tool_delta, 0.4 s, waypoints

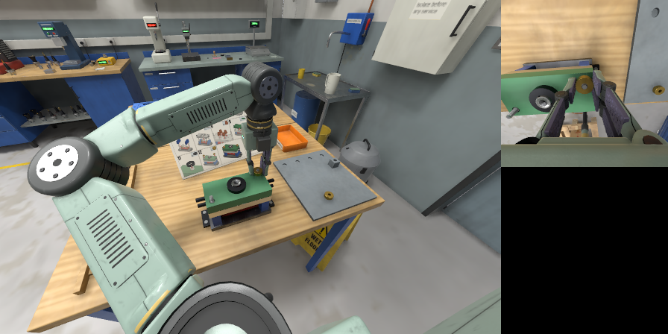R 22 352 377, 0 100 0, 97 0 25, 27. Base. Camera 496, 0 68 74, 100 0 0

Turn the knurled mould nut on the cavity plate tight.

R498499500500500606489 B500500500
